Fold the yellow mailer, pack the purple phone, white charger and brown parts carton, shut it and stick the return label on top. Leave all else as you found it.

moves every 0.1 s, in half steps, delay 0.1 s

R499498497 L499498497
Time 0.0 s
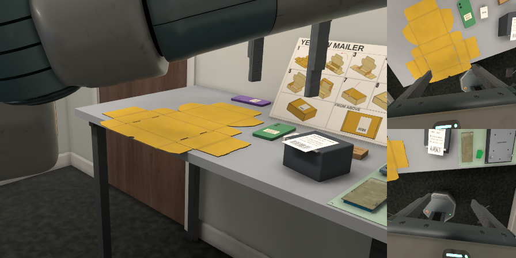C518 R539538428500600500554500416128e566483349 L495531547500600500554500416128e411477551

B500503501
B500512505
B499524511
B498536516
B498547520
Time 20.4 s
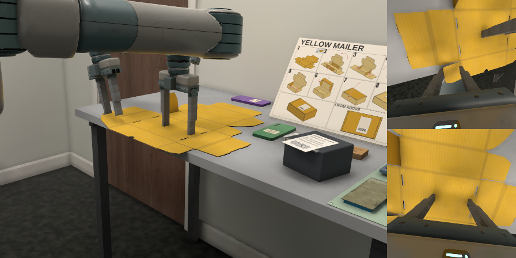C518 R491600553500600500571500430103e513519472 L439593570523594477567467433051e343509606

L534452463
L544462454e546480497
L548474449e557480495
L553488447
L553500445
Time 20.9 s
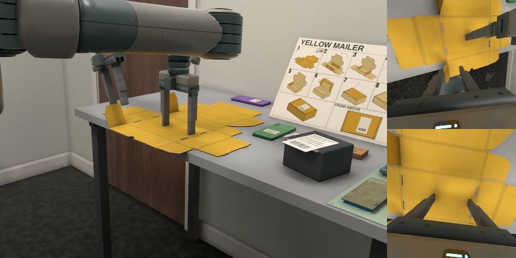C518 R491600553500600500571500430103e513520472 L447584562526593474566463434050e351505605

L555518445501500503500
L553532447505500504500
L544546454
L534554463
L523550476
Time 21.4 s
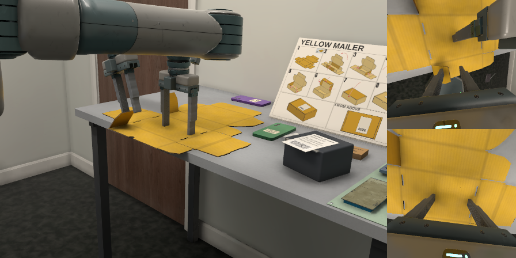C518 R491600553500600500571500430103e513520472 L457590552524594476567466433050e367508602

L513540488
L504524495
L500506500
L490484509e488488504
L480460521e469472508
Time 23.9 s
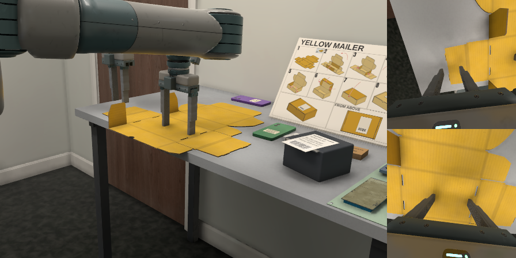C518 R491600553500600500571500430103e513519472 L438593605503600497571495429050e354505605

L510542491e518520498
L510524489e516506497
L513510488
L512502489
L510500491
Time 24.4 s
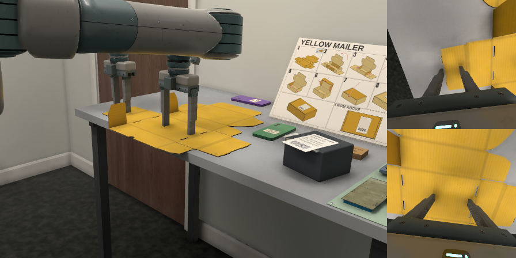C518 R491600553500600500571500430103e513520472 L440600603503600497571495429050e357507604

L505496493
L505488493
L505474493499500497500
L507462492496500494500
L510454489489500490500
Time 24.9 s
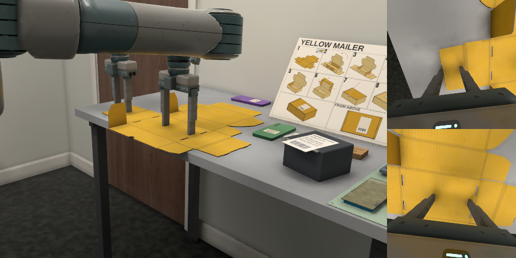C518 R491600553500600500571500430103e513520472 L440598603503600497571495429052e356505604

L514450486483500483500
L517448481478500477500
L523452476475500474500
L526458473475500474500
L528464469476500477500
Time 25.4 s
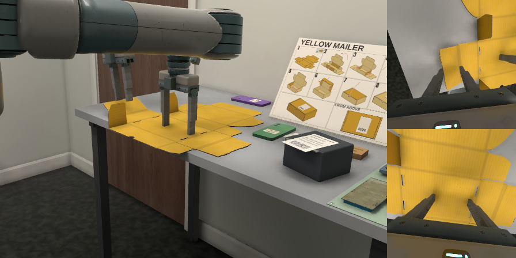C518 R491600553500600500571500430103e513520472 L442589601514598487570481431052e350505605

L534468465479500480500
L537476460484502486500
L540484459492500493500
L540490459500500500500
L537484462506500506500e551472493
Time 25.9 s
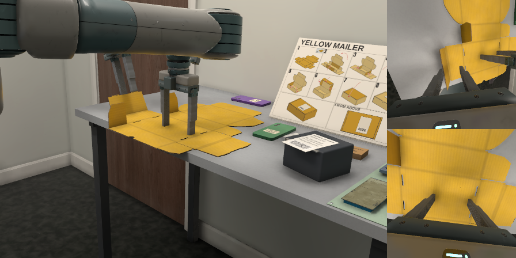C518 R491600553500600500571500430103e513520472 L449581595525594476566465434051e349505605

R499516497 L534474463511500512500e561464490
R499494496 L548478449514500515500e587458482
R501468490 L566492432517500517540
R510446461 L583512415521502520540
R518434424502500501460 L589524404522500521536
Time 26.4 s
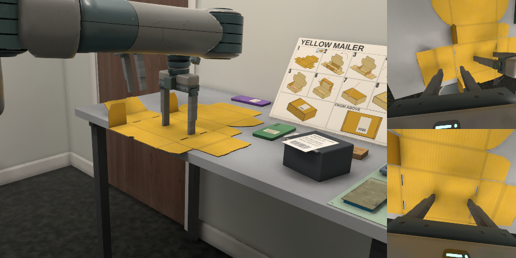C518 R491598553500600500571500430104e515517470 L459579585515598484569478431085e368498601

R524446385504500501460 L586546405522500521500
R525468364503502503463 L579568415523500519500
R519488356502500505500 L557586440516500514500
R515504357502500505500 L534590463512500508500
R508512376502500505500 L514572484e545540475
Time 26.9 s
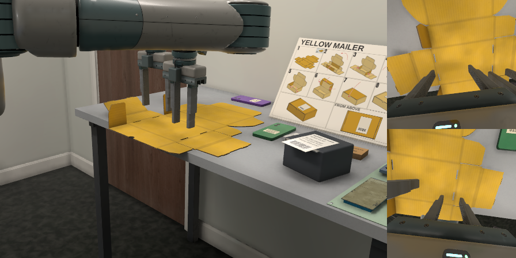C518 R496590529499600503571503430050e526514444 L475591568501600498571498429106e396502589

R504512399502500505500 L503552492e524530487
R501508437 L501536498e511520493
Re505500474 L496530499e510524497
L498520499e508518496
L497520501
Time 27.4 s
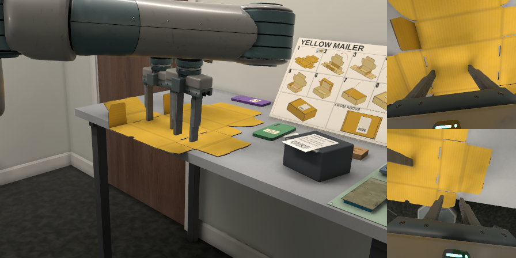C518 R497591512496600505571506430050e529514431 L477600567500600500571500429105e398505588

hold
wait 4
R499498502
hold
hold
R497524503
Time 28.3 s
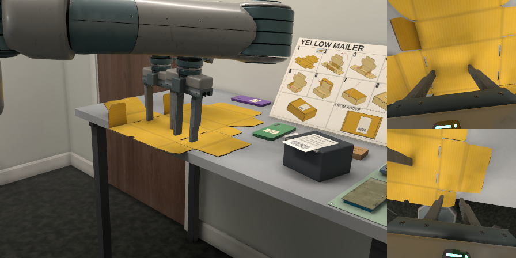C518 R497591512496600504571506430050e529514431 L477600567500600500571500429105e399505587

R496546505
R494554506
R493542508
R490524511
R487510512
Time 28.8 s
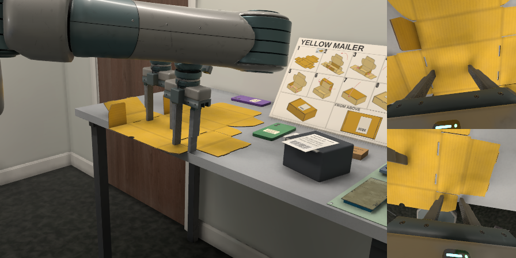C518 R496600514496600504571505430050e529519433 L477600567500600500571500429105e399505587

R488502511
hold
R494496506
R494490506
R494480506
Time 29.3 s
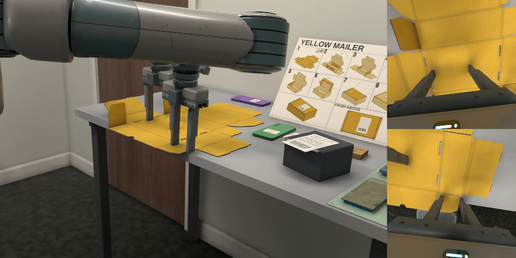C518 R495600514497600504571505430051e528519435 L477600567500600500571500429105e399505587

R491468507
R488462509
R485460512
R484460516504500506500
R484464516509500510500
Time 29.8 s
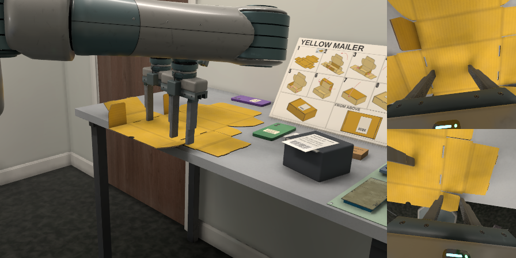C518 R494593516497600504571505429052e528516436 L477600567500600500571500429105e399505587

R497490503516500516500
R510518489521500520500
R517540483521500520500
R514542486519500519500
R503530497512500513500
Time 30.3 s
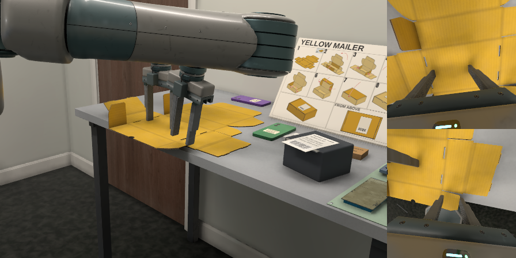C518 R495595514485598515569522431050e530521423 L477600567500600500571500429105e398505587

R494516506508500507500
R490490511508500507500
R490470511511500510500e502492484
R487454512514500514500
R483446517514500514500
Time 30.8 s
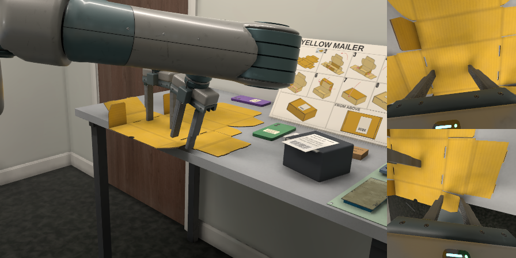C518 R494595515479595522567530433051e530523420 L477600567500600500571500429105e399505587

R474448527509500510500
R465452534
R455462543
R451474548
R448488552
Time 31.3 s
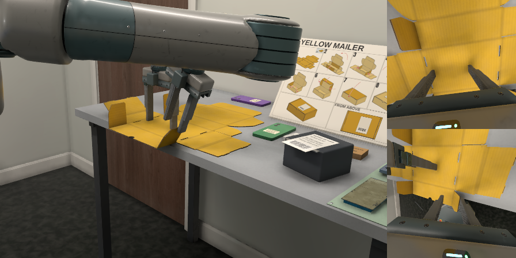C518 R487584522474593526566537434050e530519424 L477600567500600500571500429105e399505587

R447502555
R445518555499500497500
R445532553495500496500e485508579
R454546545
R464554536
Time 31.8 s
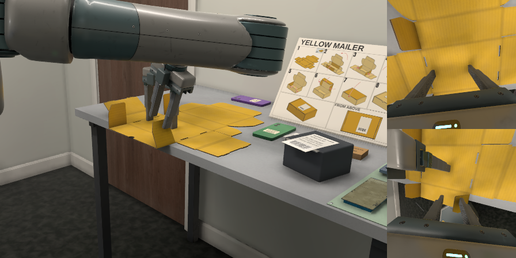C518 R476588533475594524566535434050e527521440 L477600567500600500571500429105e399505587

R477550522
R487540512
R494524504
R500508500
R510482491
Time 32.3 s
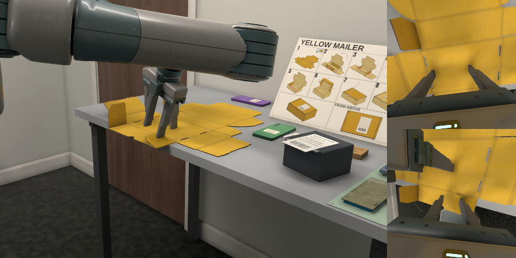C518 R473595536476594524567534434050e526525443 L477600567500600500571500429105e399505587

R520460479500500500500
R537442462
R553438451
R580450454497500497500
R602464468492500493500
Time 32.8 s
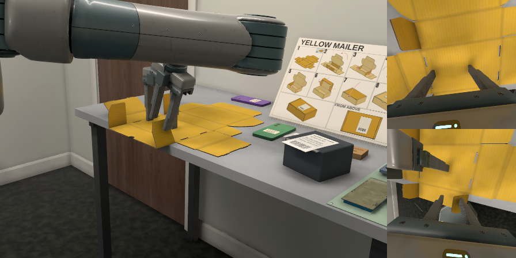C518 R482585529476594524567534434050e529519434 L477600567500600500571500429105e399505587

R625480493486500486500
R638492519483500483500e496470530
R642506542481500481500e489474562
R641514558481500481500e481480584
R634526571481500481500
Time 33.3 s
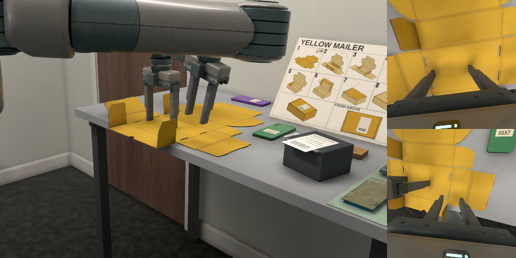C518 R510584532486598514570519431050e528514439 L477600567500600500571500429105e399505587

R627534579484500484500
R608538578486500485500
R590536570490500486500
R557526550
R529514525
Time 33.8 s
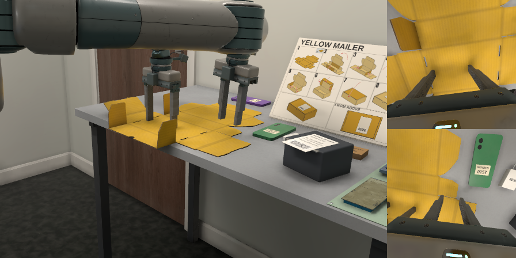C518 R531591547494600504571507430050e520515461 L477600567500600500571500429105e399505587

hold
R503502503
hold
hold
R497526503
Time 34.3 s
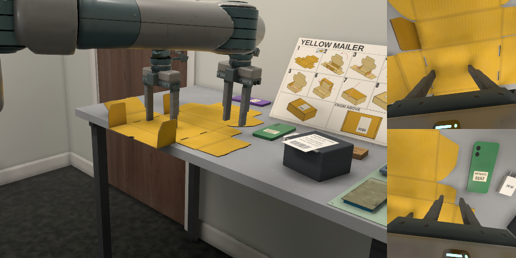C518 R533591548496600504571506430050e519515462 L477600567500600500571500429105e399505587

R495548507
R493554508
R492540510
R490524509
R487510512
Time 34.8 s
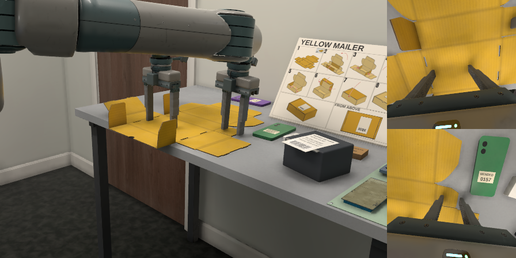C518 R532600550496600504571506430050e518520465 L477600567500600500571500429105e399505587

hold
R490502509
R494496504
R494490504
R494480506
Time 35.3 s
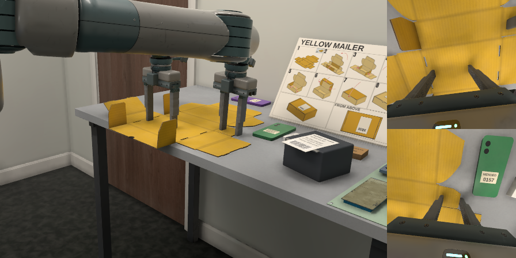C518 R531600551497600504571505429051e517520466 L477600567500600500571500429105e399505587

R491470507
R488462511
R485460512
R482460515504500506500
R484464516509500510500
